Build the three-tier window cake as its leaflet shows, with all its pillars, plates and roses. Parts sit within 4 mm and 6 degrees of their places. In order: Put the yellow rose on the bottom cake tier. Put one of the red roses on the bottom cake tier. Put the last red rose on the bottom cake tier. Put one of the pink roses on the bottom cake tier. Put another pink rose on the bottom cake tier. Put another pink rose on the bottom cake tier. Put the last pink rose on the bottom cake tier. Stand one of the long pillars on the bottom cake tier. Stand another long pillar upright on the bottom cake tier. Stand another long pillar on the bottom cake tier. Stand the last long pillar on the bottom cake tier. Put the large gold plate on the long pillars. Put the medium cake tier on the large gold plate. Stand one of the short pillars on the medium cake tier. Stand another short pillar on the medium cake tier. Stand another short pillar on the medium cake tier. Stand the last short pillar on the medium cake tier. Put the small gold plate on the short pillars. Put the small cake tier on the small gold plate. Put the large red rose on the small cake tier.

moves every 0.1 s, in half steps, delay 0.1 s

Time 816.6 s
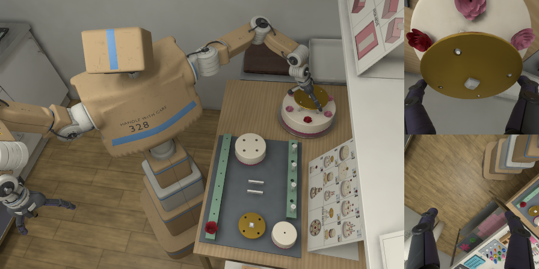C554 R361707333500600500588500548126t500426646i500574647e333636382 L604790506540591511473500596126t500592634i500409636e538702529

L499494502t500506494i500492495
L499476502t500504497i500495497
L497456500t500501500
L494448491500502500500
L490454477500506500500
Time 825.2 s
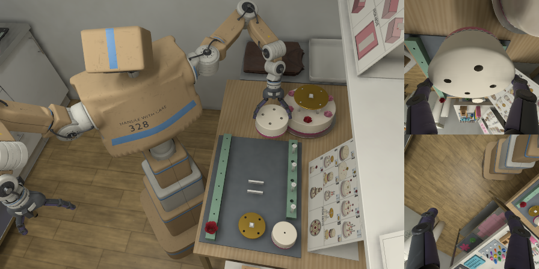C554 R361707333500600500588500548126t500426646i500574647e333636381 L555777474499591458600500498126t500580643i500421643e524689541

L579450555501460498500
L579450555501462498500
L576450552501462498500
L576450555501462498500
L576450555500462500500e506492495
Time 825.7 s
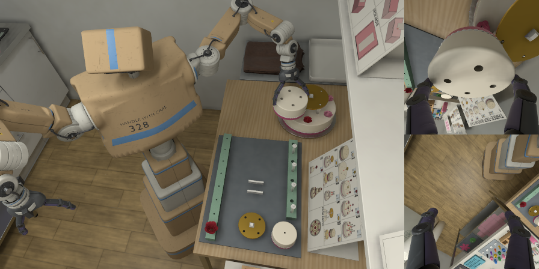C554 R361707333500600500588500548126t500426646i500574647e334636381 L578764488514591460594500534126t500580643i500421643e521685542

L577450553500460500500e516494489
L577458551501462498500
L579472555501462498500
L571498551501466498500
L554534538502474497500
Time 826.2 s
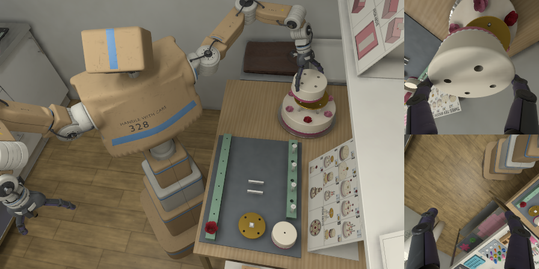C554 R361707333500600500588500548126t500426646i500574647e333636381 L599757503526591467576502565126t500580643i500421643e528684537

L532552524502482497500
L512548511501490498500
L500532503
L497512500
hold
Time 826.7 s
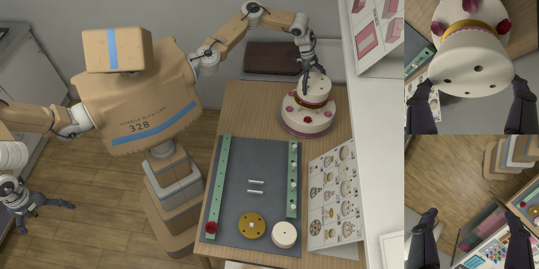C554 R361707333500600500588500548126t500426646i500574647e333636381 L604768506529591470570501571126t500580643i500421643e531688535

hold
hold
hold
L496498502498500496500
L493500502495502494500
L493504502494502495500
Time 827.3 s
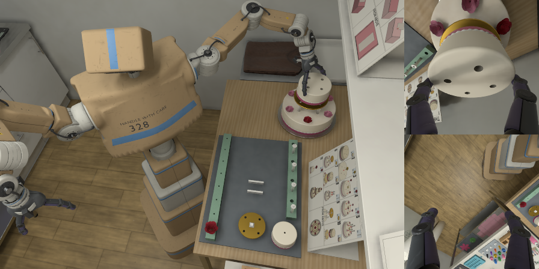C554 R361707333500600500588500548126t500426646i500574647e333636381 L604768506531590470570500571126t500580643i500421643e530689537

L493508502
L496510502
L497510500
L497510500
L497508500
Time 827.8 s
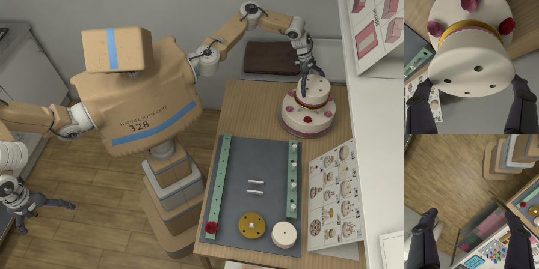C554 R361707333500600500588500548126t500426646i500574647e333636381 L604772506532589467571501570126t500580643i500421643e529691537

L497502500
L496498502
hold
hold
Lt500477507i500537509
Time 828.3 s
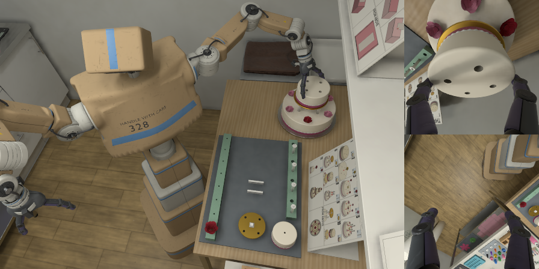C554 R361707333500600500588500548126t500426646i500574647e333636381 L604773506532589467571501570126t500580643i500420643e530691537

Lt500492503i500512505
L497496500t500501499i500499499
Lt500503498i500497498
Lt500505497i500496497
L497492500t500512492i500489493
L497476500t500509494i500492494
L497460500t500504497i500496497
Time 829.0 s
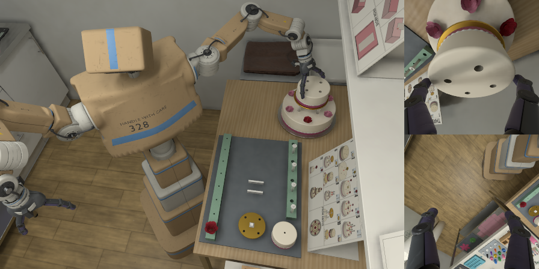C554 R361707333500600500588500548126t500426646i500574647e333636381 L604772506532589467571501570126t500590636i500412637e529690537

L497454500
L497458500t500499501
L497472500t500499501
hold
hold
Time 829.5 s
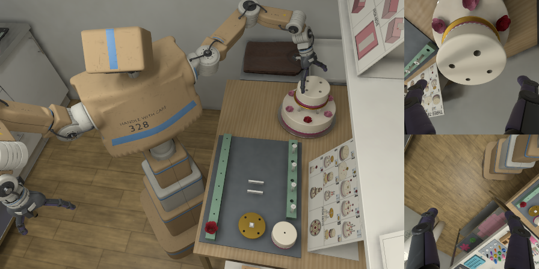C554 R361707333500600500588500548126t500426646i500574647e333636381 L604763506532589467571500570126t500591636i500410636e528687537

hold
L500490487t500488508i500510507e504508498
L500484467498504499500i500510508
L503496440498512499500t500488508i500511508
L507514418498520499500t500490504i500512506
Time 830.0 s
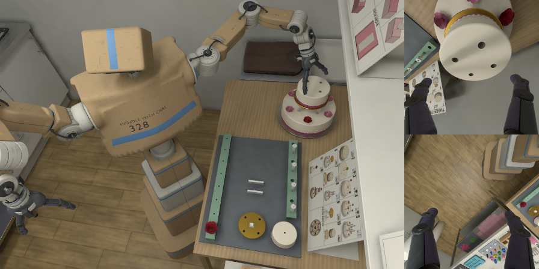C554 R361707333500600500588500548126t500426646i500574647e334636381 L604763499531589465574501567126t500579644i500419643e530688536

L509526409498526499500t500491502i500514504
L505532404497532498500t500493501i500513502
L495534404497534498500i500513500
L483536407497534498500t500497500i500511500
L467538415497532498500t500491500i500511500
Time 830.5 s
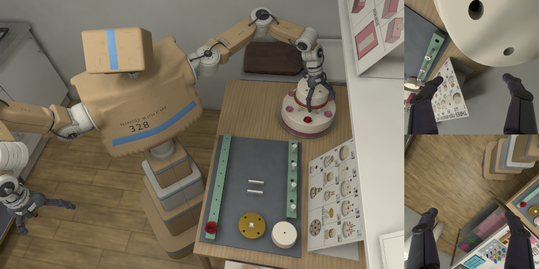C554 R361707333500600500588500548126t500426646i500574647e333636382 L605772473521587456590501544112t500568646i500440647e541692525

L452538421497532498500t500491500i500512500
L436536432497532498500t500491500i500512500
L426536439496532499500t500492500i500512500
L423538447496532499500t500493500i500512500
L425544451496532499500t500492500i500512500
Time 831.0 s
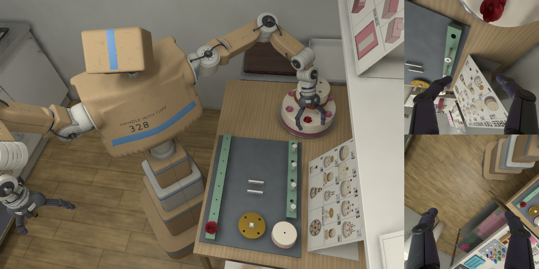C554 R361707333500600500588500548126t500426646i500574647e333636382 L588784454507586450599500515079t500553647i500458647e545695521

L432552457496528499500t500492500i500512500
L444558468497520500500t500491500i500506500
L466550482497510500500t500491500i500505500
L483540492498504499500t500491500i500504500
L493520500t500489500
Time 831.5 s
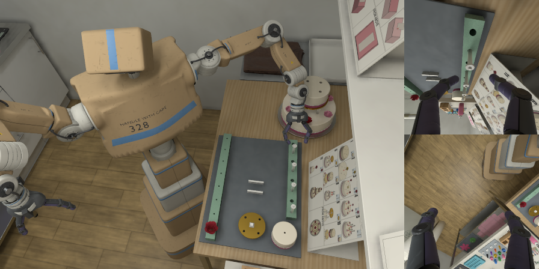C554 R361707333500600500588500548126t500426646i500574647e333636382 L576798446499585447600500499054t500540647i500469647e548699514

L496504502500500500500t500497499i500505499
Lt500489497i500519495
Lt500496499i500504499
L497500500t500491499i500507498
L497514500t500498501i500500502
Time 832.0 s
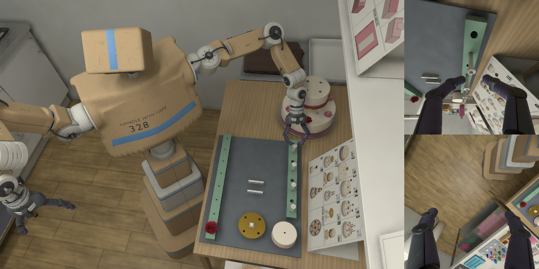C554 R361707333500600500588500548126t500426646i500574647e333636382 L575799446499585447600500499032t500528645i500480645e549699514

L497528500t500497501i500501502
L498534499t500497501i500501502
L499532502i500503501
L497518500t500496500i500504500
Lt500495500i500505500
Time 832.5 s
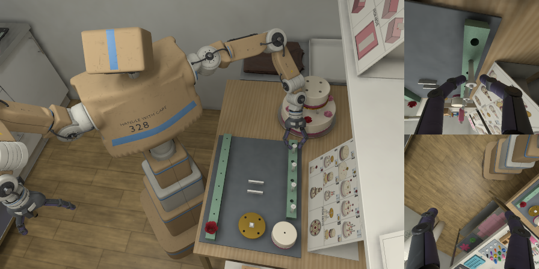C554 R361707333500600500588500548126t500426646i500574647e333636382 L576807446499585447600501499023t500523646i500483647e550703509

Li500505500
Lt500496500i500505500
Lt500495500i500505500
Li500505500
L499496502t500495500i500505500
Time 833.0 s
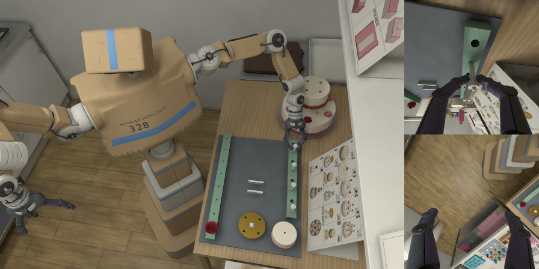C554 R361707333500600500588500548126t500426646i500574647e333636382 L575807446499585447600500499009t500516646i500490647e550703509

Lt500498499i500503498
Lt500495497i500509495
Lt500491496i500515493
Lt500490496i500515493
hold
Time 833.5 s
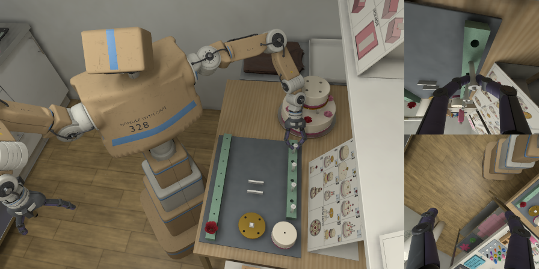C554 R361707333500600500588500548126t500426646i500574647e333636382 L576807446499585447600500499007t500515645i500491646e550703509

Lt500490496
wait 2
L497486500
L497466500
L499444502
L499430504
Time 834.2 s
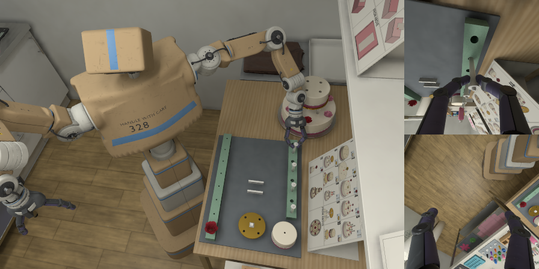C554 R361707333500600500588500548126t500426646i500574647e333636382 L576801446500585447600500499006t500515645i500491646e549700513

L502418511500492500500e478476543
L510404523500482500500e465478556
L520404540500472500500e458476559
L526412555500468503500
L533418565500464503500
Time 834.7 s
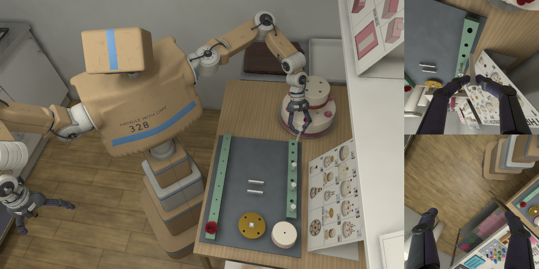C554 R361707333500600500588500548126t500426646i500574647e333636382 L580777454510585448598500518006t500515645i500491646e539693528

L535426569500464500500
L539430574500464500500
L541434576500464500500
L539436574500464500500
L541432576500464500500e474484518
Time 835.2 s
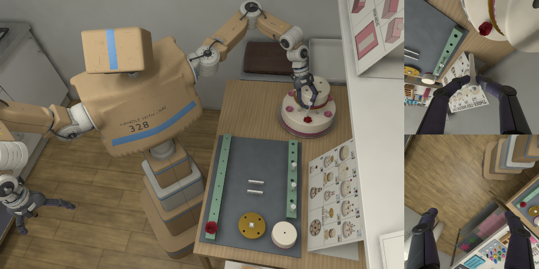C554 R361707333500600500588500548126t500426646i500574647e334636382 L593757477528585455585500553006t500515645i500491646e529687537

L541434576500464500500e480488513
L539436574500464500500
L541434576500464500500
L541434576503464500500
L541442576503464500500
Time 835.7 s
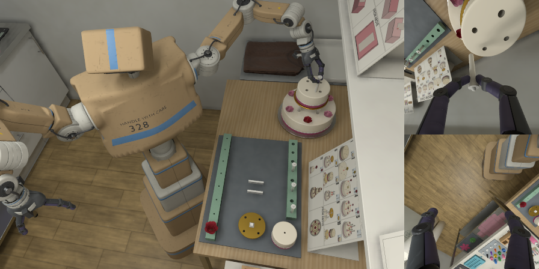C554 R361707333500600500588500548126t500426646i500574647e334636381 L603742495540585466565500576006t500514645i500491646e525681539

L542456577501466498500
L537488568500472500500
L527526553501478498500
L516548532501486498500
L504546515501492498500
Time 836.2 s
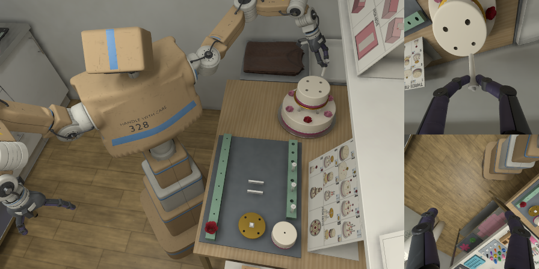C554 R361707333500600500588500548126t500426646i500574647e334636381 L613743511546585476546500589006t500514645i500491646e526681537

L498532503
L496512499
hold
hold
hold
L496504499501500498500
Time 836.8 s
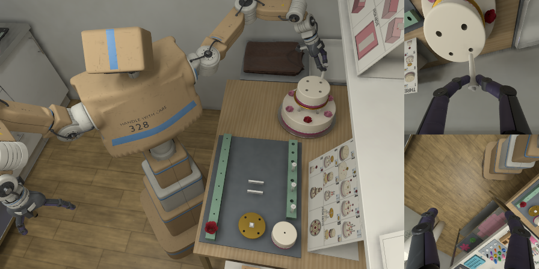C554 R361707333500600500588500548126t500426646i500574647e334636381 L613747512547585477544500590006t500514645i500491646e526683538

L495512496505500496500
L494516498
L496518499
L497520500
L497520500
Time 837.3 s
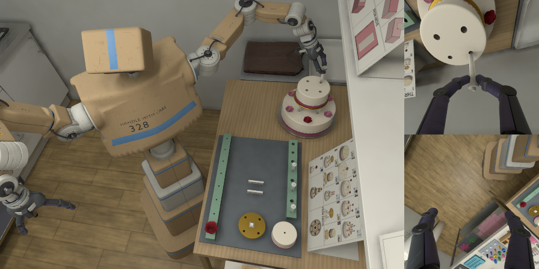C554 R361707333500600500588500548126t500426646i500574647e334636381 L613753511548585479544497590006t500514645i500491646e526685539

L496528502
L496534502
L496534502
L496530502
L497514500
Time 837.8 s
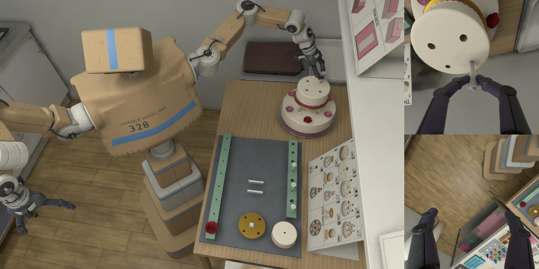C554 R361707333500600500588500548126t500426646i500574647e334636381 L613761511548585479545497589006t500514645i500491646e527689539

L497502500
L496498502501500498500
hold
hold
Lt500492497i500510496
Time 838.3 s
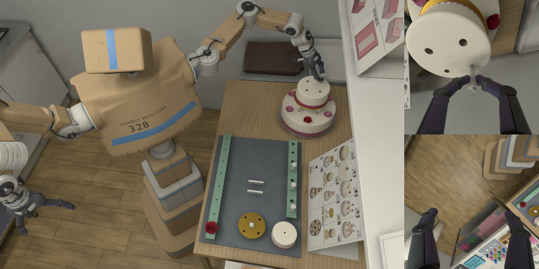C554 R361707333500600500588500548126t500426646i500574647e334636381 L613763511549585479544496589007t500514645i500491646e527689539

Lt500497499i500504499
L497496500t500501500i500499500
Lt500503500i500497500
Lt500505500i500495500
L497494500t500517500i500480500
L497474500t500513500i500482500e500500500
L497454500t500507500i500488500
